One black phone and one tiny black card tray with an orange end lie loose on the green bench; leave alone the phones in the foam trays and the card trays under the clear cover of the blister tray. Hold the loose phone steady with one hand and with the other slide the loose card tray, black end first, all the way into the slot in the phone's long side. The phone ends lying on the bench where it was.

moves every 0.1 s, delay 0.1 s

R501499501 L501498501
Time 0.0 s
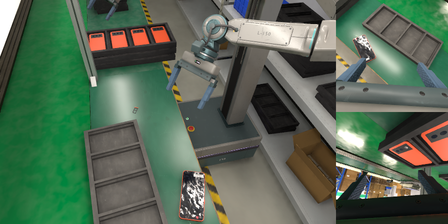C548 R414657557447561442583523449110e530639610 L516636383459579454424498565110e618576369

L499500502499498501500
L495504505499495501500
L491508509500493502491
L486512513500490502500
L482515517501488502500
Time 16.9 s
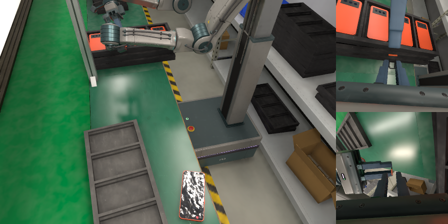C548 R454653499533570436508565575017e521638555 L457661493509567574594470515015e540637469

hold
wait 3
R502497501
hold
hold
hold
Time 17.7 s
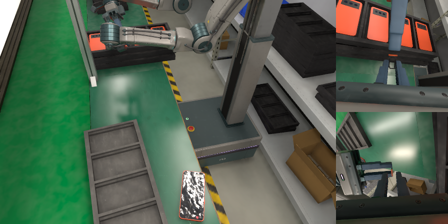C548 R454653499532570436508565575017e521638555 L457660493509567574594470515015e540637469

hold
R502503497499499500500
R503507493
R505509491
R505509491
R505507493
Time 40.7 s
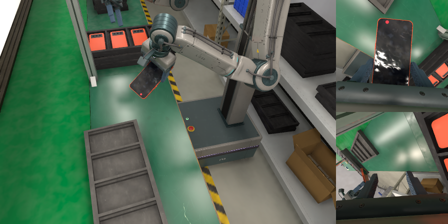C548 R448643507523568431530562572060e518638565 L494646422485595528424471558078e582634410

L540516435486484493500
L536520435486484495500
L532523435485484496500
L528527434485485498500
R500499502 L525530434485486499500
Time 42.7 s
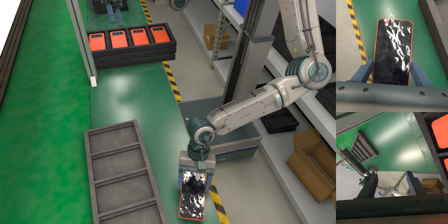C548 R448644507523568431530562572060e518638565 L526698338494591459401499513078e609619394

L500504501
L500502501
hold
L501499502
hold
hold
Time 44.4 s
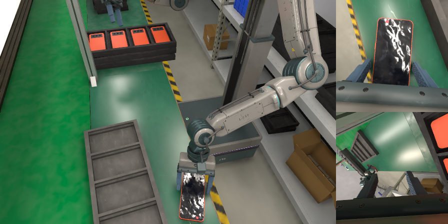C548 R448644508523568431530562572060e518638565 L526701339495591459401500513097e608620395

hold
L500497501
L501494502500500500506
L501487504
L502476508
L502462513
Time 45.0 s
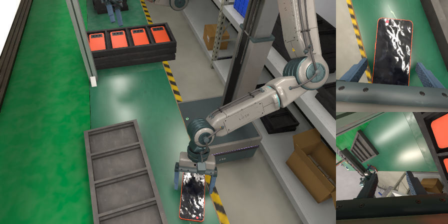C548 R448644508523568431530562572060e518638565 L526700339495591459401500513104e608620395

L503452517
L503446520
L503448519
L502456516
R500499501 L502468512
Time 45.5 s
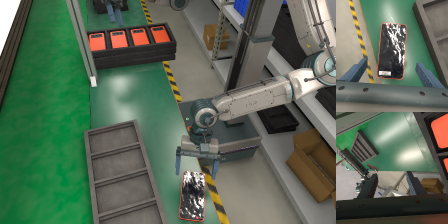C548 R448644508523568431530562572060e518638565 L527685344494591459401500513104e615609387

hold
hold
L501496502
hold
hold
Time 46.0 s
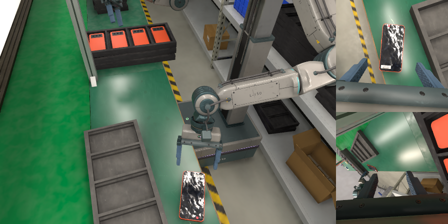C548 R448644508523568431530562572060e518638565 L527675347495591459401500513104e617603382

hold
hold
hold
hold
hold
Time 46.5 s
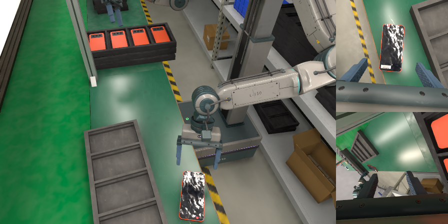C548 R448644508523568431530562572060e518638565 L527675347495591459401500513104e617602382

hold
hold
hold
hold
hold
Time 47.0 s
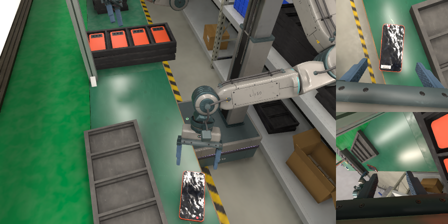C548 R448644508523568431530562572060e518638565 L527675347495591459401500513104e617602382

done
